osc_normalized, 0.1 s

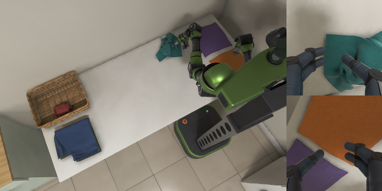R 394 -332 141, 0 0 -100, -71 70 1, 39, tips 0 -28 145, 12 27 147, -12 27 147. L 625 30 104, 0 4 -100, 36 93 3, 28, tips 0 22 144, 12 -24 145, -12 -23 146. Base. Camera -170 678 1560, 34 -12 -93, -41 -91 -3

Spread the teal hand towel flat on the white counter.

[0.000, 0.000, 0.000, 0.000, 0.000, 0.000, 0.38, 0.000, 0.000, 0.000, 0.000, 0.000, 0.000, 0.000, 0.000, 0.000, -0.001, -0.011, -0.064, 0.000, 0.000, 0.000, 0.40, 0.000, 0.000, 0.000, 0.000, 0.000, 0.000, 0.000, 0.000, 0.000, 0.000, 0.000, 0.000]
